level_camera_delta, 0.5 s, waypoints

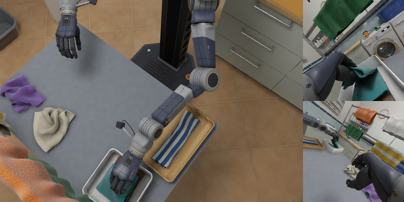R -304 907 582, 8 86 -50, -9 -50 -86, 50, tips 15 14 124, 21 79 126, 4 80 126, -12 80 121, -27 82 110. L -129 984 82, -31 82 -47, 45 57 69, 1, tips 13 -43 123, 22 -55 127, 4 -63 126, -12 -72 121, -27 -77 109. Base. Camera 1099, 0 93 37, 100 0 0

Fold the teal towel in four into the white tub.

R500500500500500500499t500499500i500500500m499500500r500500500l500500500 L511526520502497498499t507470483i496524489m500501500r500501501l500500500 B500500500
